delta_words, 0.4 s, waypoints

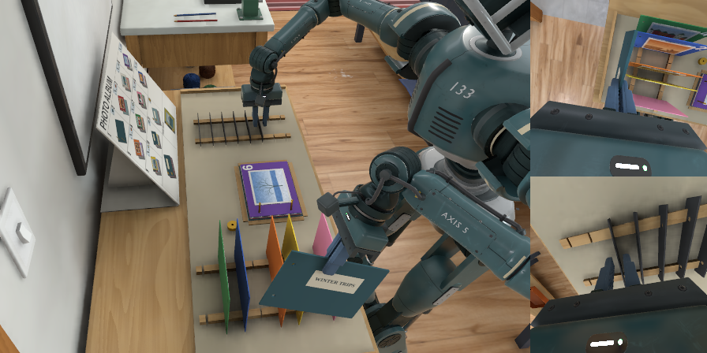R 29 848 1106, 0 100 0, -99 0 -17, 18. L 143 649 457, -35 92 -18, -16 14 98, 3. Base. Camera 884, 4 70 72, 100 -5 0

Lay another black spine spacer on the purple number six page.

R right 0 tipaway 0 close 18 L right 0 close 3 B500500500
